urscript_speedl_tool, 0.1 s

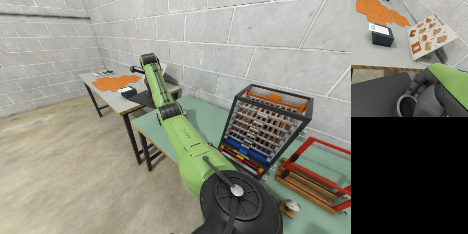R -158 311 687, -4 100 -4, -11 4 99, 40, tips 15 17 124, 23 72 125, 6 72 125, -10 38 58. Base. Head -51 36. Camera 1295, 0 59 81, 100 0 0

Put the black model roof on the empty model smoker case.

speedl(in_tool([0.006, -0.013, -0.120, 0.00, 0.00, 0.00]), a=5)
rq_move(190)
set_thumb([0.000, 0.000, 0.000])
set_index([0.000, 0.000, 0.000])
set_middle([0.000, 0.000, 0.000])
set_ring([0.000, 0.000, 0.000])
set_base([0.000, 0.000, 0.00])
set_head([0.00, 0.00])
